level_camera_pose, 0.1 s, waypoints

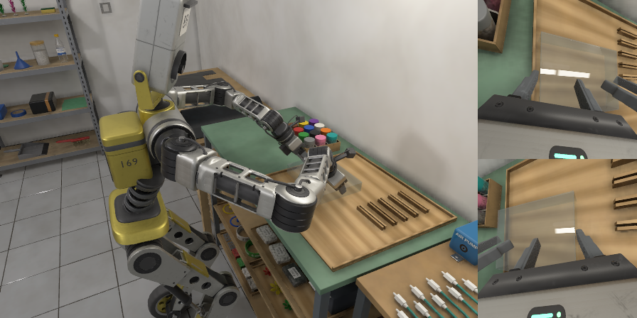R 284 652 913, 38 78 50, 54 25 -81, 71. L 223 652 1056, 62 78 -7, 20 -25 -95, 71. Base. Camera 705, -2 51 86, 100 5 0
R571663478538578550554525419071 L556663514562578493520475405071 B500500500

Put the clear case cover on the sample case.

R571663479539577550554525420070 L556663513
